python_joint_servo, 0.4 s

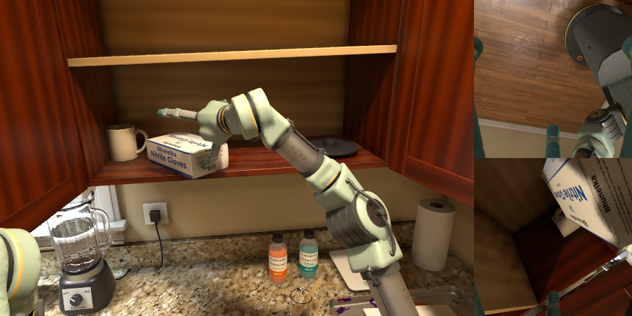R joints 145 19 -97 46 -134 90 70, 638 -268 1507, 93 -25 -27, 10 87 -48, 142, tips 0 -93 140, 80 48 139, -80 47 140. L joints 155 28 -122 74 -95 143 -106, 407 217 1259, 0 0 -100, 0 -100 0, 142, tips 0 82 147, 71 -41 147, -71 -41 147. Torso joints 256. Camera 55 254 1683, 63 -71 -31, -76 -65 -4
right.servo_j([2.535, 0.328, -1.698, 0.794, -2.331, 1.571, 1.225])
right.gripper.move(0.142)
right.move_thumb(0.000, -0.093, 0.140)
right.move_index(0.080, 0.048, 0.139)
right.move_middle(-0.080, 0.047, 0.140)
left.servo_j([2.705, 0.483, -2.124, 1.296, -1.650, 2.495, -1.857])
left.gripper.move(0.142)
left.move_thumb(0.000, 0.082, 0.147)
left.move_index(0.071, -0.041, 0.147)
left.move_middle(-0.071, -0.041, 0.147)
torso.move(0.256)

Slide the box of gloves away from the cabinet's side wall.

right.servo_j([2.609, 0.347, -1.714, 0.833, -2.259, 1.724, 1.125])
right.move_index(0.080, 0.046, 0.141)
left.servo_j([2.707, 0.484, -2.122, 1.299, -1.649, 2.496, -1.855])
